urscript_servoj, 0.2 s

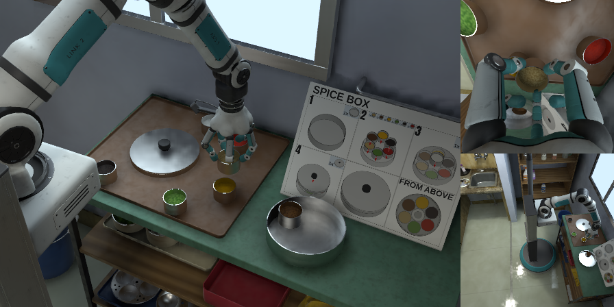R joints 21 50 98 0 32 31, 569 -199 110, 0 0 -100, 61 -79 0, 51, tips 0 -43 147, 29 -10 146, 16 22 108, -18 24 147, -26 -8 108. Torso joints 861. Base. Camera -487 -673 1101, 69 31 -65, 41 -91 0
servoj([0.3733, 0.8772, 1.7042, -0.0018, 0.5581, 0.5390])
rq_move(173)
set_thumb([0.000, -0.043, 0.147])
set_index([0.029, -0.010, 0.146])
set_middle([0.016, 0.022, 0.108])
set_ring([-0.018, 0.024, 0.147])
set_little([-0.026, -0.008, 0.108])
set_torso([0.861])
set_base([0.000, 0.000, 0.0000])

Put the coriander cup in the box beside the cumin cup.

servoj([0.4530, 0.8664, 1.7282, -0.0007, 0.5460, 0.7262])
rq_move(197)
set_thumb([0.000, -0.039, 0.146])
set_index([0.023, -0.007, 0.144])
set_ring([-0.011, 0.014, 0.143])
set_base([0.000, 0.000, -0.0001])
